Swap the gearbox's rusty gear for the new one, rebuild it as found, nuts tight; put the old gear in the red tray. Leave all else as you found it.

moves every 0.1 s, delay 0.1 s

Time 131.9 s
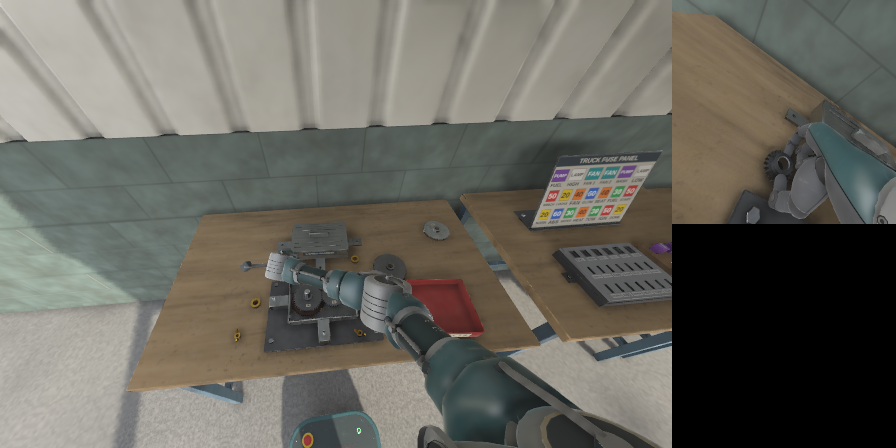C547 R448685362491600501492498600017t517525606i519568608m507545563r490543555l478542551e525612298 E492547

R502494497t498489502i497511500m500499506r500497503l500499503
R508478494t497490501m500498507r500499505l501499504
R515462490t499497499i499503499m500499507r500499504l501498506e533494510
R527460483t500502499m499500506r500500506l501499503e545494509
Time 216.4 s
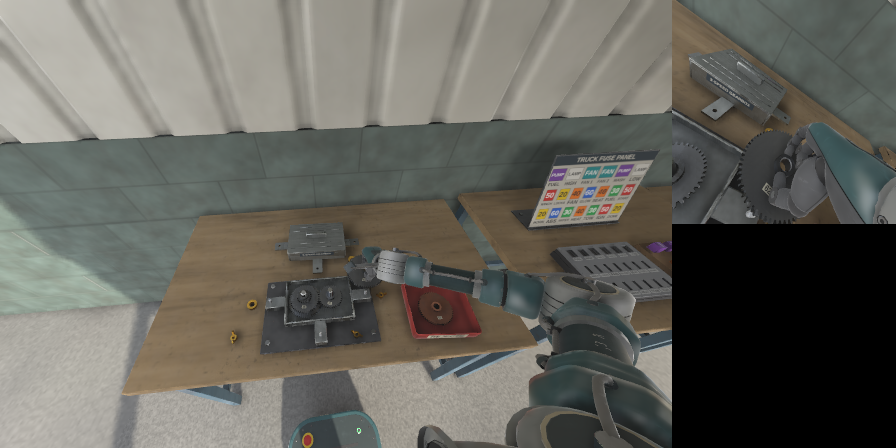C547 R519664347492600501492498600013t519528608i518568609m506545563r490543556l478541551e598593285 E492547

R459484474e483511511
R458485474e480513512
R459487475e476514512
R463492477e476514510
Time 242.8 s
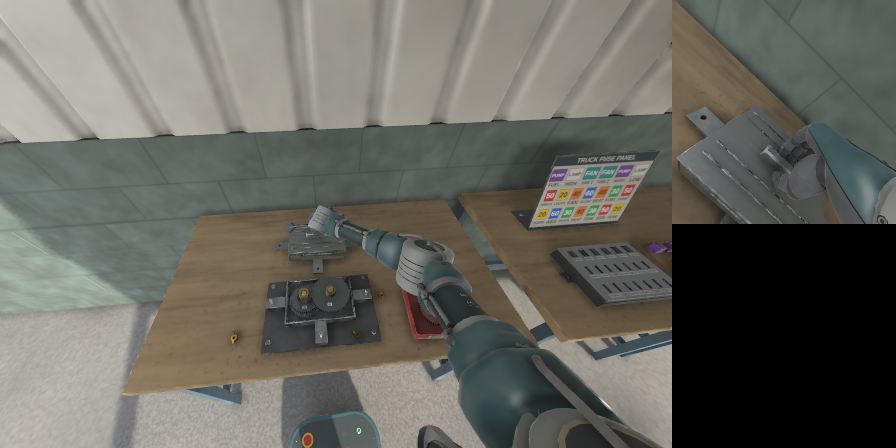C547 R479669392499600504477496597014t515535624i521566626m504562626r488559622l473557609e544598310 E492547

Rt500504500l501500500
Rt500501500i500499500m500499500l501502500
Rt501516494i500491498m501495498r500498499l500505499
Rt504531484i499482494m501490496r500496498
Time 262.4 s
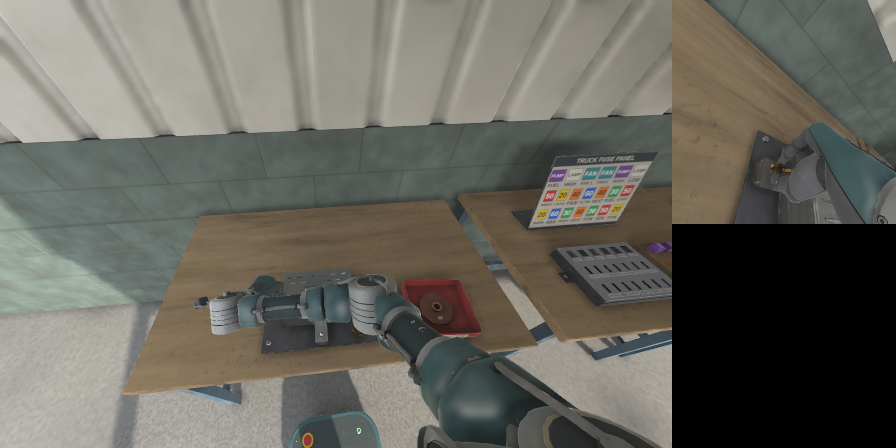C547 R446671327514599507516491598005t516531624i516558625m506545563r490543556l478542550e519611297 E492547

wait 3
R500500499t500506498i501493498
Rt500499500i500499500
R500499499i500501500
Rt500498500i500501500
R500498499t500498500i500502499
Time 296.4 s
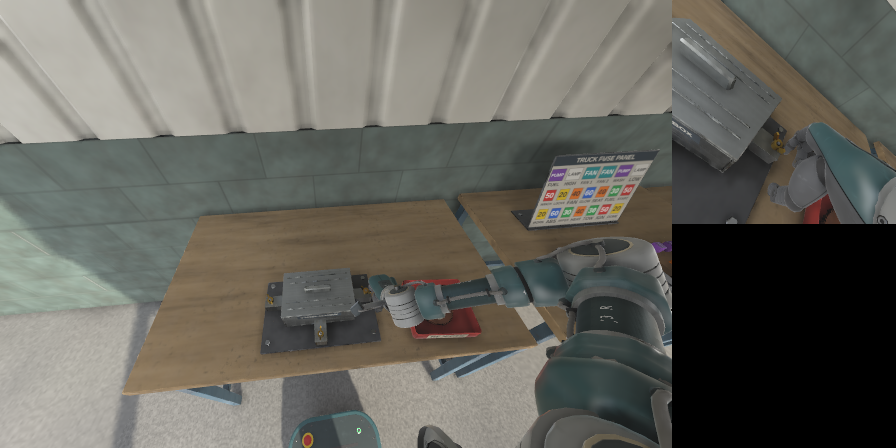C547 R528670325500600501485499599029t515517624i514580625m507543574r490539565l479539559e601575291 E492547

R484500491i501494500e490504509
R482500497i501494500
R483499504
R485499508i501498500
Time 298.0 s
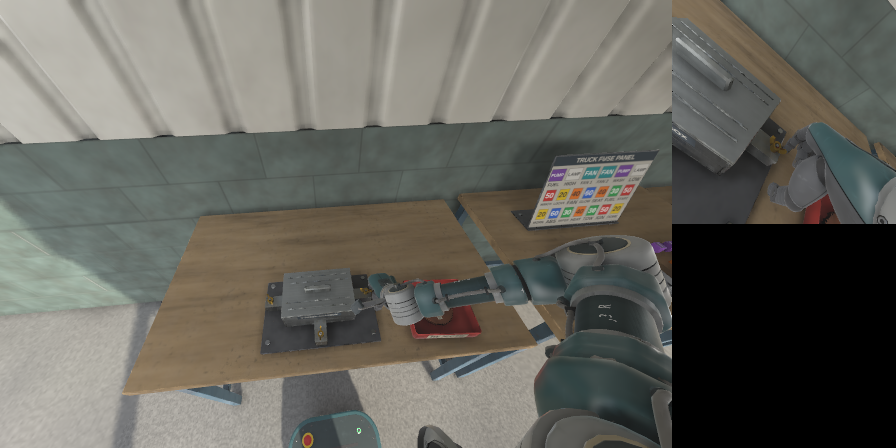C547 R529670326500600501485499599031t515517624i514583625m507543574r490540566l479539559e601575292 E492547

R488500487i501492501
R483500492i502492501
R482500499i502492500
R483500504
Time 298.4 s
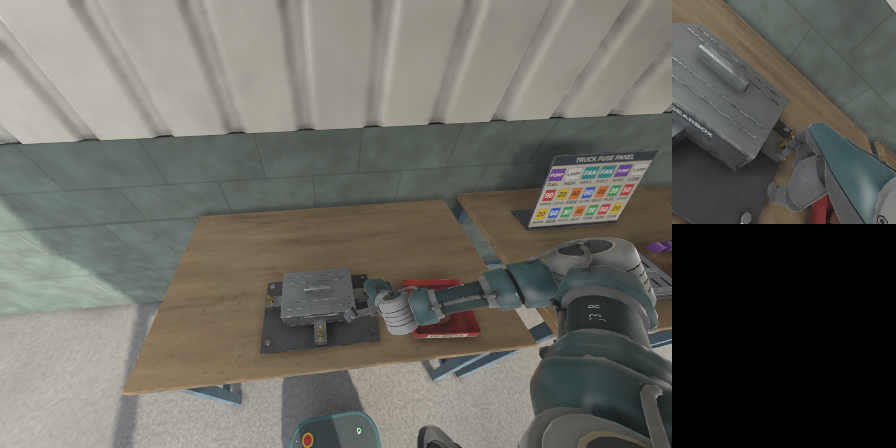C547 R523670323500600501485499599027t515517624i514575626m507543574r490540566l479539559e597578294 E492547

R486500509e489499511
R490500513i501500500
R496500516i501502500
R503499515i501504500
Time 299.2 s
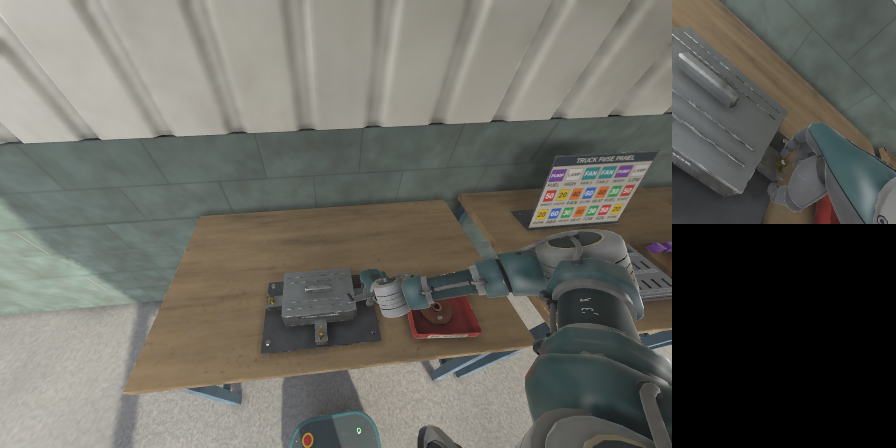C547 R525670332500600501484499599027t515517624i516576626m507543574r490540566l479539559e597576296 E492547

R515500490
R510500485e509497492
R503500483i499497500
R498500484i499495500
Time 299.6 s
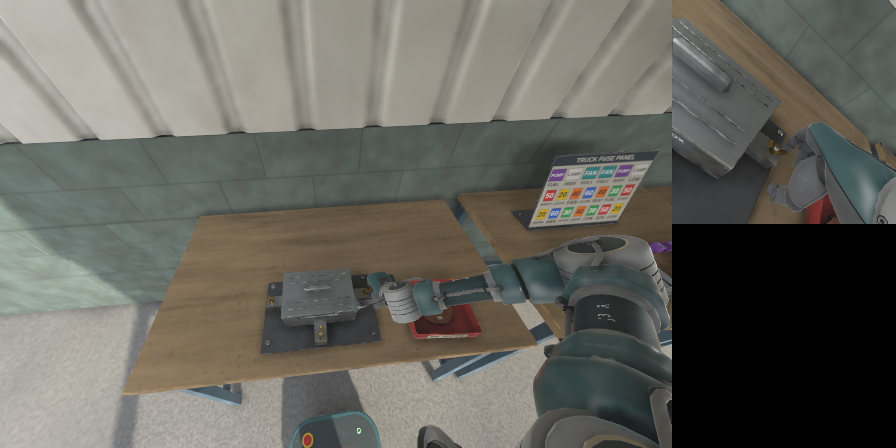C547 R528670327500600501485499599031t515517624i514583626m507543574r490540566l479539559e600575292 E492547

R497500489i500493500
R498500494i501491500
Ri501491500
Ri501492499
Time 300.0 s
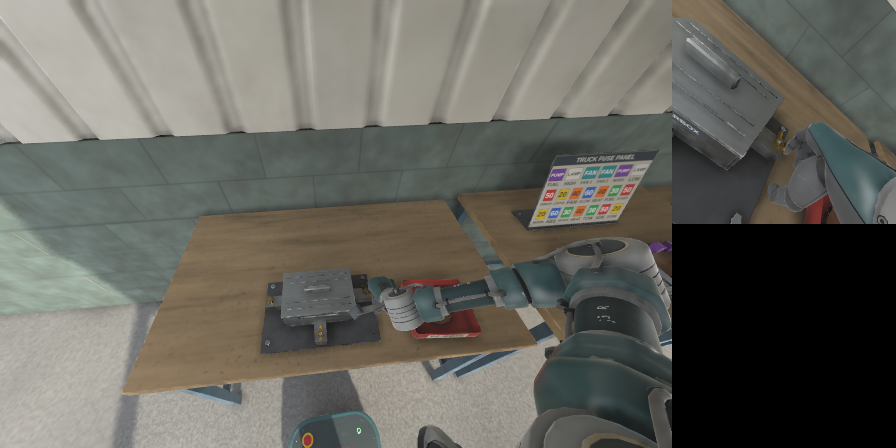C547 R528670325500600501485499599029t515517624i514578626m507543574r490540566l479539559e601575292 E492547

Ri501493499
R497500497
R492500494i502496500
R488499492i501499500
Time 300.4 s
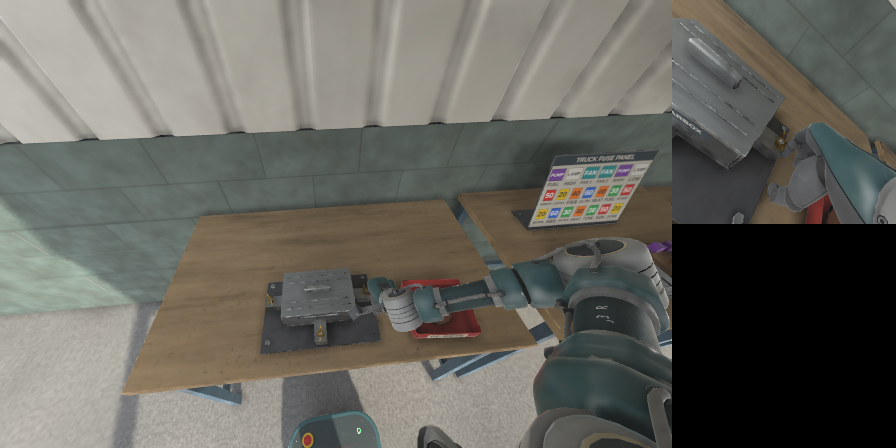C547 R527670324500600501485500599026t515517624i515574625m507543574r490540566l479539559e600576292 E492547

R484499495
R483500501i501500500
R485500508
R489500512i501502501e492498509
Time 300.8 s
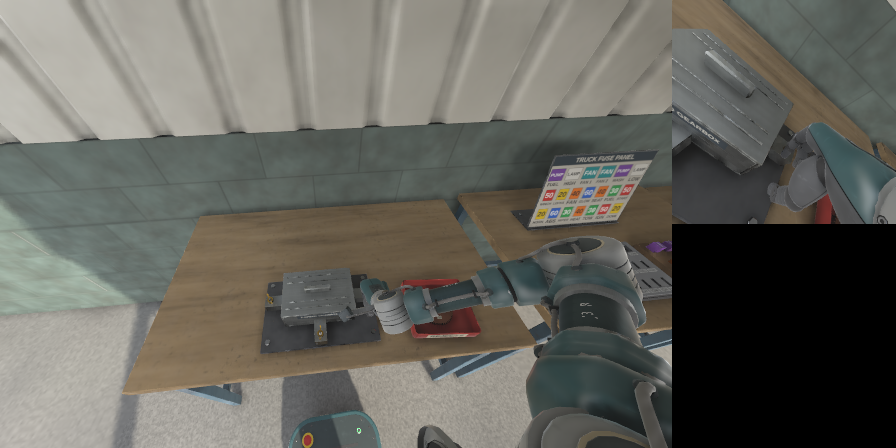C547 R520670325500600500485500599025t515517624i516572625m507543574r490540566l479539559e596578296 E492547

R495500515i500504501e495495507
R501500515i500505501e497495504
R507500513i500506500
R511500510i499506500
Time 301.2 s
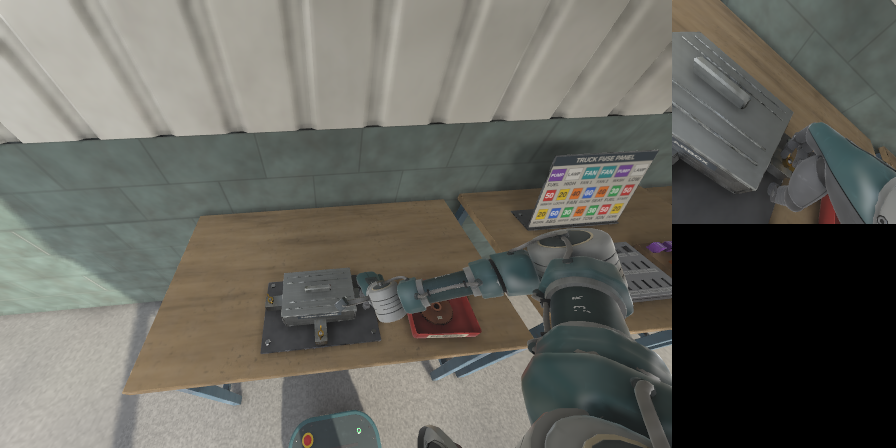C547 R521670330500600500485500599025t515517624i516572625m507543574r490540566l479539559e595576298 E492547

R515500504i499507500
R517499499i498506500
R516500493
R513500488
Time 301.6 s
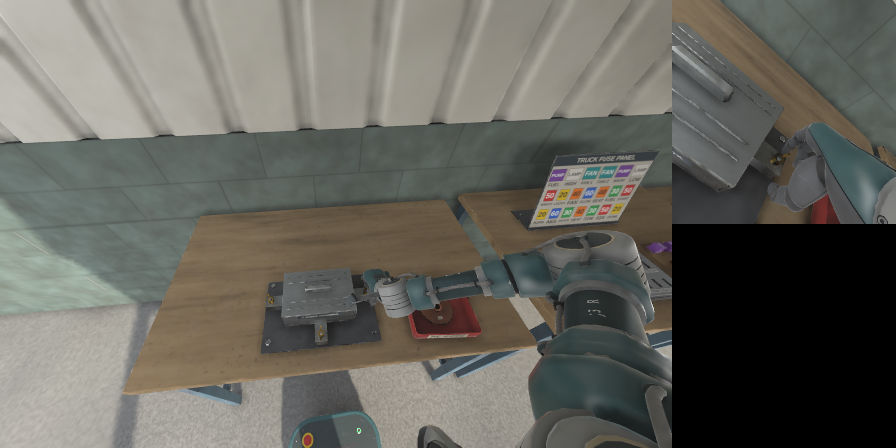C547 R528670330500600501484499599030t515517624i515582625m507543574r490540566l479539559e599575294 E492547

R507500486i499498500
R502500486i499496500
R498500487i500494500
R496500488i500492500
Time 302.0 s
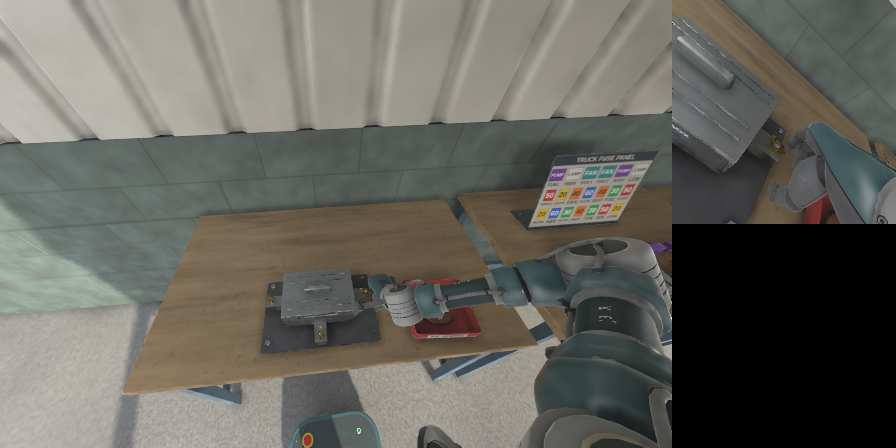C547 R529670326500600501485499599031t515517624i514584625m507543574r490540566l479539559e601575291 E492547

R494500489i501491500
R493500491i502489500
Ri503487499
Ri503485499
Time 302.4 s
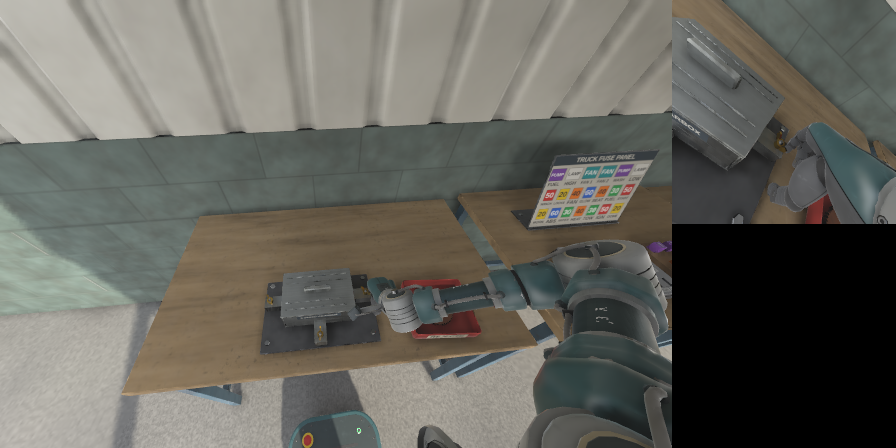C547 R527670324501600501486499599032t515517624i513584625m507543574r490540566l479539559e600576291 E492547

R496500494i504483499
Ri504483499
Ri504481498
Ri504481498
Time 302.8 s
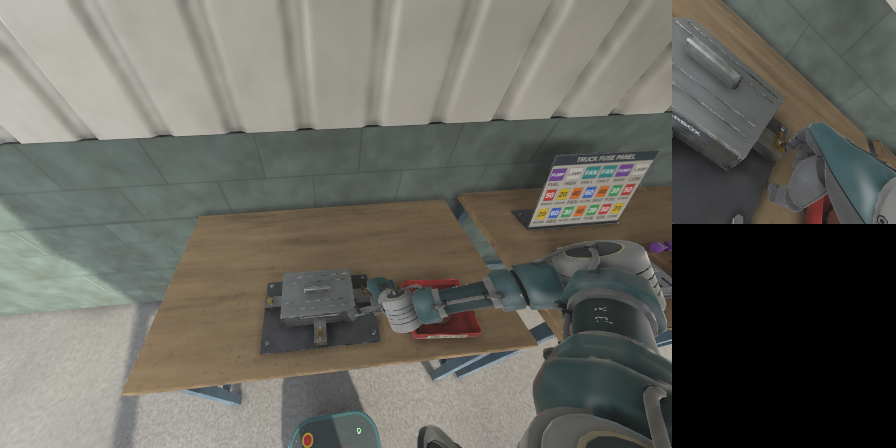C547 R527670324501600501486499599031t515517624i513583625m507543574r490540566l479539559e600577291 E492547

Ri504480498
Ri504479497
Ri504478497
R497500496t500492500i504487499e501496501
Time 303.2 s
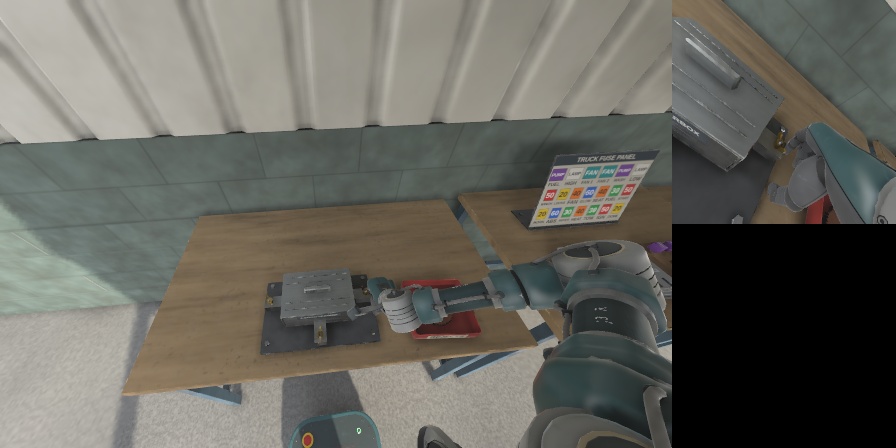C547 R528670324501600501486499599030t515517624i514581625m507543574r490540566l479539559e600577291 E492547

R501500502t500486500i505494500e501494501
R503499506t500482500i504503502
R502497508i503507502
R501492507i501511501
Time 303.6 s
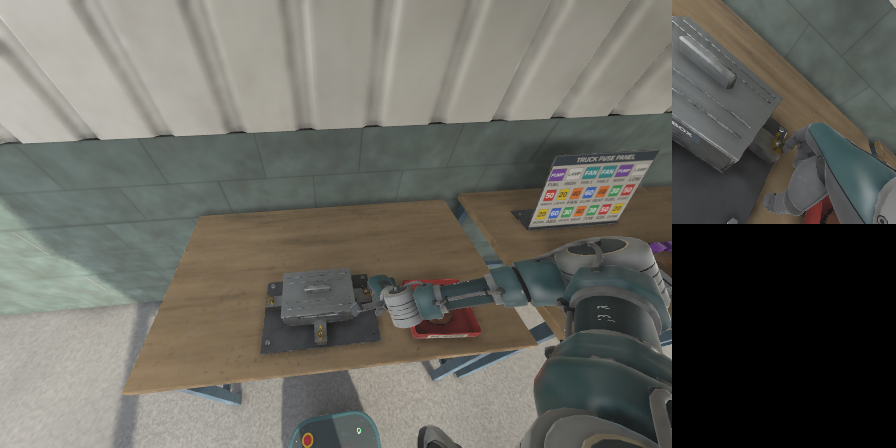C547 R529670328500600500485500599048t515500624i518582627m507543574r490540566l479539559e601575292 E492547

R500483504i498512499
R499473501i497510498
R500466499e511480493
R504462496i498503499e514478488
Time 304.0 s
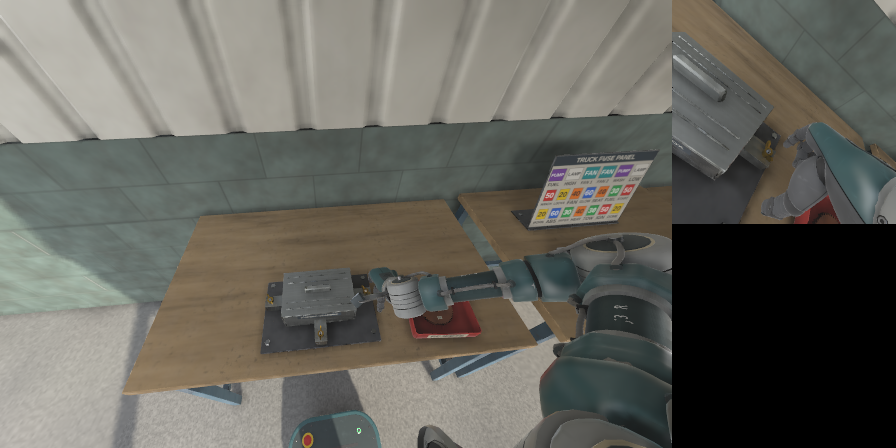C547 R529660329500600501485499599056t515498624i516595626m507543574r490540566l479539559e604569290 E492547

R511462492e521478478
R518464488e525479469
R524467485
R524472484
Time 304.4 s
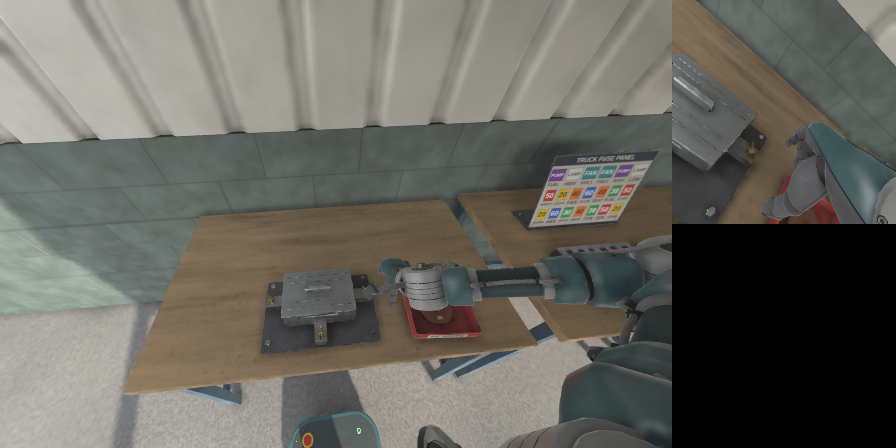C547 R537644324500600501485499599057t515498624i515596625m507543574r490540566l479539559e613561278 E492547

R519479487
R512487492
R504494496
hold
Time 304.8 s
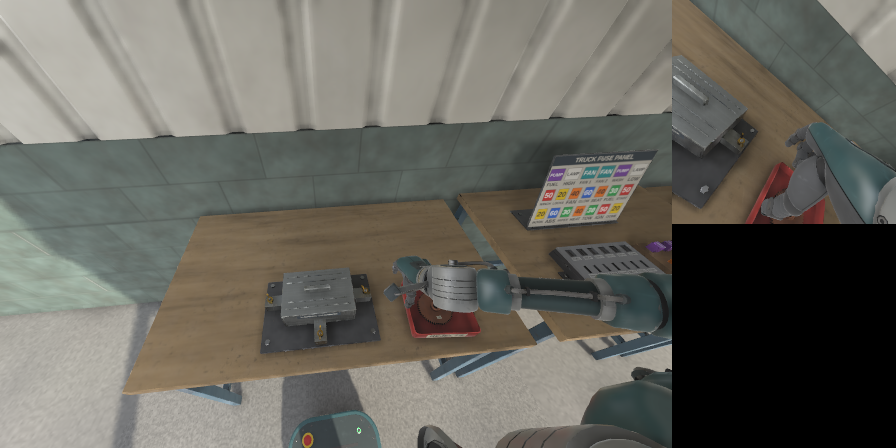C547 R543638321500600501485500599057t515498624i515596625m507543574r490540566l479539559e618559267 E492547

hold
hold
hold
hold
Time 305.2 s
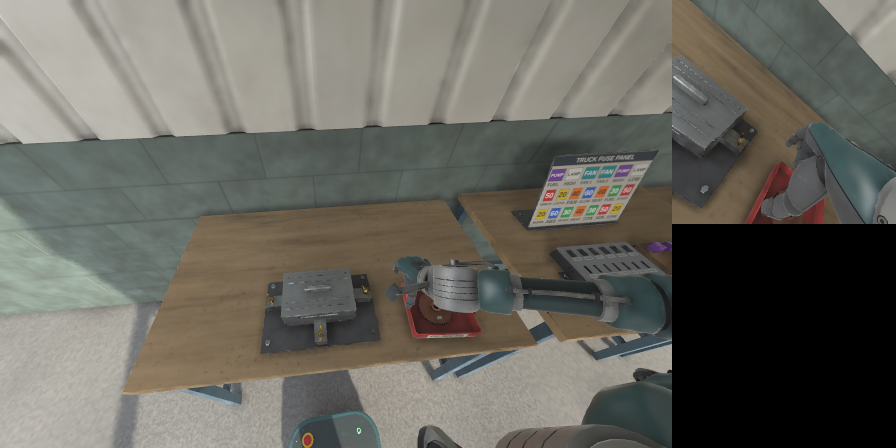C547 R543638321500600500485500599057t515498624i515596625m507543574r490540566l479539559e618558267 E492547

hold
hold
hold
hold
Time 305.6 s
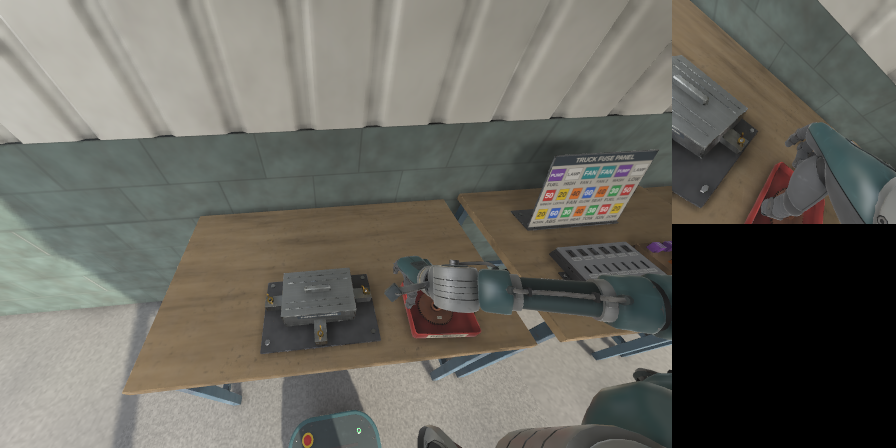C547 R543638321500600500485500599057t515498624i515596625m507543574r490540566l479539559e618558267 E492547

hold
hold
hold
hold
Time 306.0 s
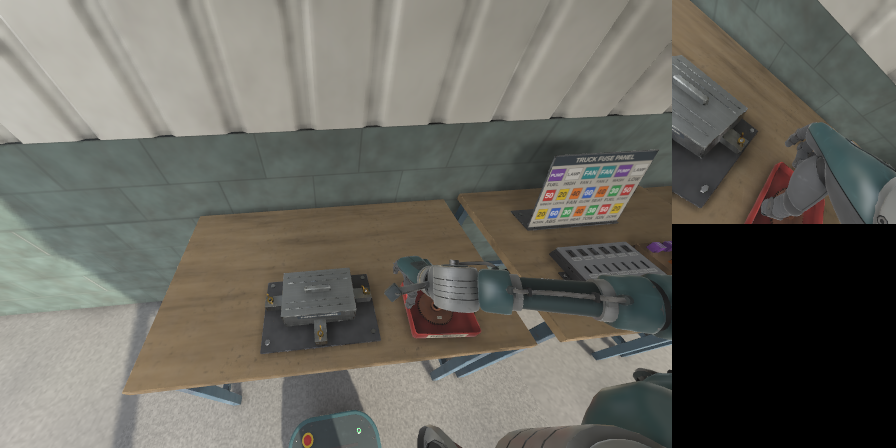C547 R543638321500600500485500599057t515498624i515596625m507543574r490540566l479539559e618558267 E492547

done
